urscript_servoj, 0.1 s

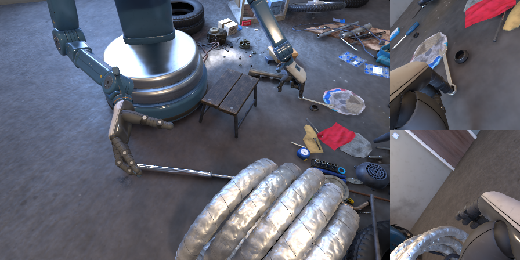R joints 4 12 -32 99 -33 -29 142, 753 1 427, 64 75 -15, 72 -66 -22, 136, tips 21 -15 175, 30 148 177, 6 149 178, -18 150 173, -40 147 146. L joints -35 32 17 71 10 -30 59, 181 782 29, -10 -6 -99, -47 -88 10, 66, tips 21 -16 176, 21 -143 178, 9 -62 106, -14 -57 94, -30 -55 85. Torso joints 22. Camera 1190 78 1002, -64 8 -77, 15 99 -3
servoj([0.0743, 0.2100, -0.5611, 1.7255, -0.5797, -0.5105, 2.4844]) # right
rq_move(0) # right
set_thumb([0.021, -0.015, 0.175]) # right
set_index([0.030, 0.148, 0.177]) # right
set_middle([0.006, 0.149, 0.178]) # right
set_ring([-0.018, 0.150, 0.173]) # right
set_little([-0.040, 0.147, 0.146]) # right
servoj([-0.6194, 0.5559, 0.2896, 1.2375, 0.1819, -0.5156, 1.0356]) # left
rq_move(132) # left
set_thumb([0.021, -0.016, 0.176]) # left
set_index([0.021, -0.143, 0.178]) # left
set_middle([0.009, -0.062, 0.106]) # left
set_ring([-0.014, -0.057, 0.094]) # left
set_little([-0.030, -0.055, 0.085]) # left
set_torso([0.022])

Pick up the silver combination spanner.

servoj([0.0747, 0.2094, -0.5616, 1.7255, -0.5798, -0.5120, 2.4837]) # right
servoj([-0.6564, 0.5264, 0.2982, 1.2826, 0.1709, -0.5276, 1.0417]) # left
rq_move(151) # left
set_thumb([0.021, -0.025, 0.168]) # left
set_index([0.021, -0.146, 0.177]) # left
set_middle([0.008, -0.062, 0.106]) # left
